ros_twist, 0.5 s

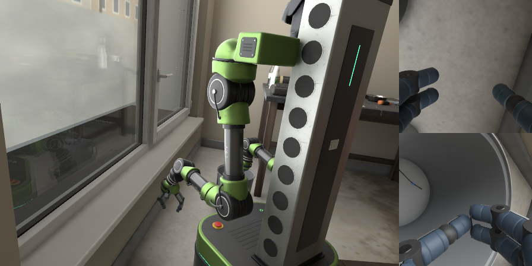R 509 -269 290, 69 -10 -72, 71 -11 69, 0, tips 0 -3 143, 12 12 143, -12 11 143. L 385 237 239, 2 -13 -99, 69 72 -9, 54, tips 0 36 145, 12 -35 146, -12 -35 147. Camera -583 794 967, 78 -55 -29, -55 -83 10

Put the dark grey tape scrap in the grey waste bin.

right_twist: {linear: {x: 0.026, y: -0.004, z: -0.093}, angular: {x: 0.00, y: 0.00, z: 0.00}}
right_gripper: {position: 0.000}
right_thumb: {thumb_x: 0.000, thumb_y: 0.000, thumb_z: 0.000}
right_index: {index_x: 0.000, index_y: 0.000, index_z: 0.000}
right_middle: {middle_x: 0.000, middle_y: 0.000, middle_z: 0.000}
left_twist: {linear: {x: 0.000, y: 0.000, z: 0.000}, angular: {x: 0.00, y: 0.00, z: 0.00}}
left_gripper: {position: 0.055}
left_thumb: {thumb_x: 0.000, thumb_y: 0.000, thumb_z: 0.000}
left_index: {index_x: 0.000, index_y: 0.000, index_z: 0.000}
left_middle: {middle_x: 0.000, middle_y: 0.000, middle_z: 0.000}
